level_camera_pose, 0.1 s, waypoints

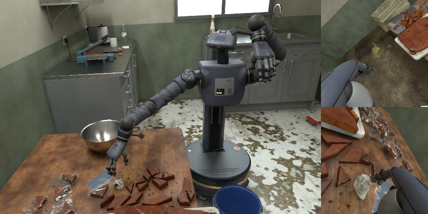R -235 764 965, 0 100 1, -57 0 -82, 76, tips 15 2 124, 24 91 125, 6 94 125, -10 40 67, -21 39 60. L 390 324 988, 0 100 0, -2 0 100, 96, tips 15 12 123, 21 -106 124, 4 -106 125, -13 -107 122, -28 -104 102. Camera 1433, -2 42 91, 100 5 0
R441691491500600501443500418076t500500500i500500500m500500500r500500500l500500500 L598581497500600500498500600096t500500500i500500500m500500500r500500500l500500500

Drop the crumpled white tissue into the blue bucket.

R441692490500600500442500418055t500510500i500489500m500487500l501500502
